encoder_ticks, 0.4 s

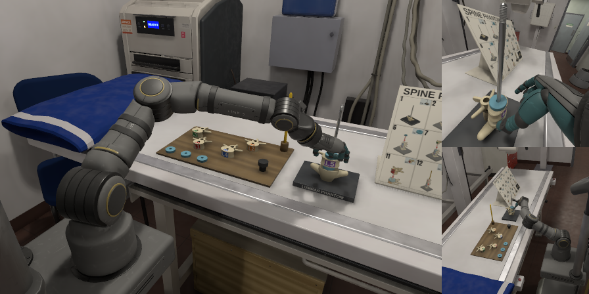R joints -13 60 -81 90 85 37 15, 528 -379 111, 58 -2 -82, -1 -100 2, 44, tips 12 0 104, 12 78 106, 5 36 62. Torso joints 405. Base. Camera -239 -436 515, 78 41 -47, 47 -88 1
1903,2733,1124,3074,3019,2466,2220,44,12,0,104,12,78,106,5,36,62,405,0,0,2048

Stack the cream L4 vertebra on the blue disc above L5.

1716,2705,1046,3247,3002,2441,2228,45,12,0,104,12,78,106,6,36,62,404,0,0,2048
